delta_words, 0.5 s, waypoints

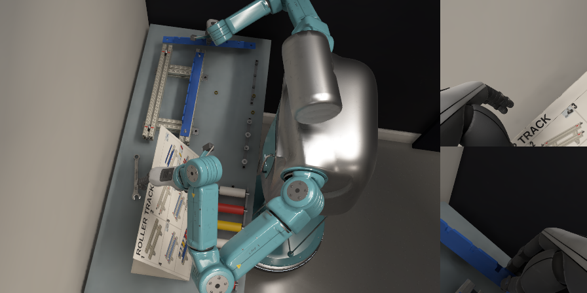R 18 1482 1131, -13 99 2, 6 -1 100, 0, tips 15 41 124, 20 55 126, 4 55 125. L -97 1223 439, 0 100 0, 99 0 -14, 96, tips 15 12 123, 21 -106 124, 4 -106 125. Base. Camera 2365, 4 91 42, 100 -4 0

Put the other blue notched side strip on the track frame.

R left 43 up 63 near 51 tipaway 2 ccw 21 open 1t501513495i500491496m500496498 L right 0 B500500500
